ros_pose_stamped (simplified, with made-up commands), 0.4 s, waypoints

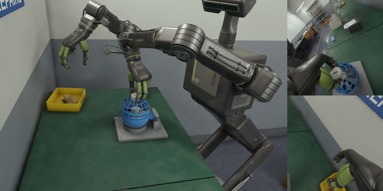R 586 -218 1065, 0 0 -100, 98 20 0, 60, tips 15 9 125, 24 85 125, 6 84 125, -10 40 66, -21 39 59. L 388 -66 962, 0 0 -100, 10 -100 0, 33, tips 15 -22 124, 24 -71 125, 6 -71 125, -10 -43 56, -22 -42 51. Camera 755 671 1381, -43 -78 -45, -89 45 6
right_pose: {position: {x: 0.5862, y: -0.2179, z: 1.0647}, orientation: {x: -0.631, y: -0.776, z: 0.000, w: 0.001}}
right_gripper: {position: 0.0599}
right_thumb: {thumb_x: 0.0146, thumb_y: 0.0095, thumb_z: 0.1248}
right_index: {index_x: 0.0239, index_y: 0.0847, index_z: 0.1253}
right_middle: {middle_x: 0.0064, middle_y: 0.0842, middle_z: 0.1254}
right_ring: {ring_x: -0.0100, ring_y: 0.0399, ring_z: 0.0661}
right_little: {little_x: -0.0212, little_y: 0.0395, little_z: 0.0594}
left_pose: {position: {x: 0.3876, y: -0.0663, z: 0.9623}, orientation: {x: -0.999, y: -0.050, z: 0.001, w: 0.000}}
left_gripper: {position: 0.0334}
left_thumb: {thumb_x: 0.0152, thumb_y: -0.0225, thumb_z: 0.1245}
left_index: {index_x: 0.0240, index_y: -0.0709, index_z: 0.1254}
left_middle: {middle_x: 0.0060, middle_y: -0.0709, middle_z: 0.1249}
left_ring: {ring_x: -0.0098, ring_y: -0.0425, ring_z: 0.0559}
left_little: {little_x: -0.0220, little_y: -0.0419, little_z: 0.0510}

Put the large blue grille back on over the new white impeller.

right_pose: {position: {x: 0.5863, y: -0.2176, z: 1.0645}, orientation: {x: -0.628, y: -0.778, z: -0.001, w: -0.003}}
right_gripper: {position: 0.0597}
right_thumb: {thumb_x: 0.0147, thumb_y: 0.0096, thumb_z: 0.1248}
right_index: {index_x: 0.0231, index_y: 0.0852, index_z: 0.1260}
right_ring: {ring_x: -0.0101, ring_y: 0.0398, ring_z: 0.0661}
right_little: {little_x: -0.0209, little_y: 0.0395, little_z: 0.0595}
left_pose: {position: {x: 0.3867, y: -0.0659, z: 0.9479}, orientation: {x: -0.999, y: -0.053, z: 0.002, w: -0.001}}
left_gripper: {position: 0.0181}
left_thumb: {thumb_x: 0.0167, thumb_y: -0.0467, thumb_z: 0.1174}
left_index: {index_x: 0.0223, index_y: -0.0591, index_z: 0.1226}
left_middle: {middle_x: 0.0056, middle_y: -0.0593, middle_z: 0.1209}
left_ring: {ring_x: -0.0099, ring_y: -0.0423, ring_z: 0.0560}
left_little: {little_x: -0.0217, little_y: -0.0419, little_z: 0.0510}
